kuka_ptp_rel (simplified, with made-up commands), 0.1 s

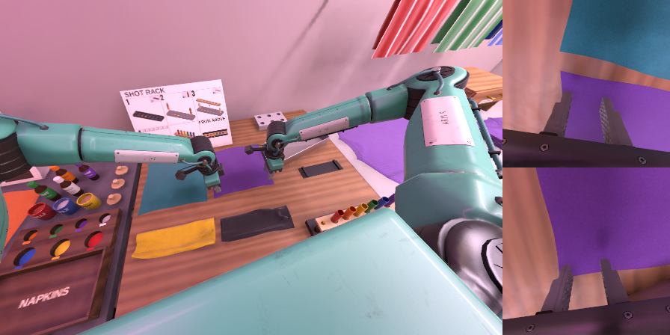R joints 100 51 -122 116 -97 61 -20, 510 -245 856, 5 5 -100, 100 -8 4, 35. L joints 97 12 -117 101 -91 59 -7, 523 -29 858, 6 -8 -99, 100 -7 6, 35. Torso joints 632. Base. Camera 128 -28 1418, 60 -22 -77, -35 -94 0

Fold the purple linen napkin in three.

R: PTP_REL {A1 -0.62, A2 -0.41, A3 -0.10, A4 -0.56, A5 0.34, A6 -0.03, A7 -0.54}
L: PTP_REL {A1 -0.55, A2 -0.21, A3 -0.11, A4 -0.64, A5 0.84, A6 0.41, A7 -0.95}
